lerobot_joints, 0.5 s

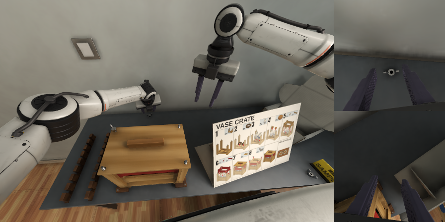R joints 98 49 -82 100 97 -103 95, 460 -240 278, 0 0 -100, -66 -75 0, 49. L joints 85 -7 -115 45 -102 56 -113, 666 -7 65, 45 4 -89, 8 -100 0, 53. Torso joints 391. Base. Head -12 46. Camera 149 -17 581, 68 -15 -72, -21 -98 0
{"right_j1.pos": 97.7, "right_j2.pos": 48.6, "right_j3.pos": -81.6, "right_j4.pos": 100.3, "right_j5.pos": 97.4, "right_j6.pos": -103.0, "right_j7.pos": 94.6, "right_grip.pos": 39, "left_j1.pos": 84.7, "left_j2.pos": -6.7, "left_j3.pos": -115.2, "left_j4.pos": 44.8, "left_j5.pos": -102.2, "left_j6.pos": 55.8, "left_j7.pos": -112.7, "left_grip.pos": 41, "t1.pos": 390.5, "forward.pos": 0.0, "left.pos": 0.0, "turn_left.pos": 0.0, "pan.pos": -12.1, "tilt.pos": 46.0}

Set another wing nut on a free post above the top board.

{"right_j1.pos": 97.7, "right_j2.pos": 48.6, "right_j3.pos": -81.6, "right_j4.pos": 100.3, "right_j5.pos": 97.5, "right_j6.pos": -102.9, "right_j7.pos": 94.6, "right_grip.pos": 39, "left_j1.pos": 82.4, "left_j2.pos": -7.5, "left_j3.pos": -116.3, "left_j4.pos": 42.4, "left_j5.pos": -103.7, "left_j6.pos": 53.0, "left_j7.pos": -113.7, "left_grip.pos": 41, "t1.pos": 390.6, "forward.pos": 0.0, "left.pos": 0.0, "turn_left.pos": 0.0, "pan.pos": -12.1, "tilt.pos": 46.0}
